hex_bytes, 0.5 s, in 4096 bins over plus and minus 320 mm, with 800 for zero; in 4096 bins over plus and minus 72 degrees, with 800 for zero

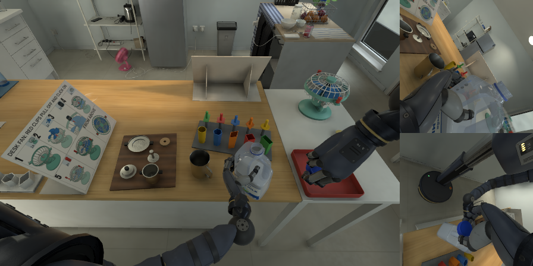R 282 409 251, -4 91 41, -71 26 -66, 33, tips 14 23 124, 23 70 126, 5 71 125, -10 43 56, -22 42 51. L 157 560 373, 66 -2 76, 75 -15 -65, 61, tips 6 -8 124, 20 -83 125, 4 -84 125, -13 -86 121, -28 -86 108. Base. Head 22 48. Camera 1621, 0 74 67, 100 0 0

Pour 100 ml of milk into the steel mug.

800800800800800800D218008008008008008008008008008008008008008008007DF7677D398C7FC66684A8087FF800800800800800800800800800800800800800800800800800800
